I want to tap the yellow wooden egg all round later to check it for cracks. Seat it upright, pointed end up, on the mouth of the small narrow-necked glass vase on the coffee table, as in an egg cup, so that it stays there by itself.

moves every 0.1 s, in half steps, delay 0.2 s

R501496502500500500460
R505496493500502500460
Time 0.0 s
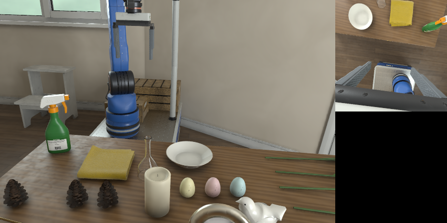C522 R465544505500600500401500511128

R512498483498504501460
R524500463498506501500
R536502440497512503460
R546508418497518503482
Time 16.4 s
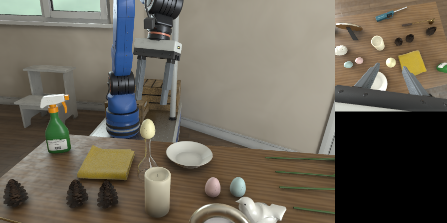C522 R487561419489596476410500544074

hold
hold
hold
hold
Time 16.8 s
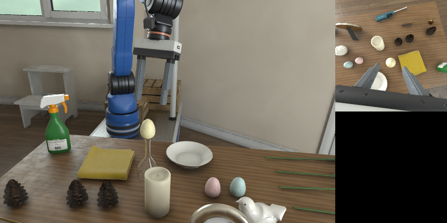C522 R487560419489596476410500544074

hold
hold
hold
hold
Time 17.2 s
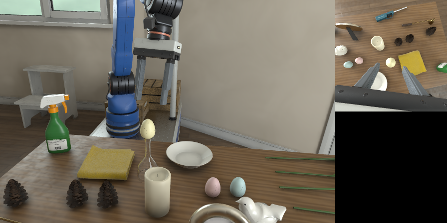C522 R487561419489596476410500544074

done
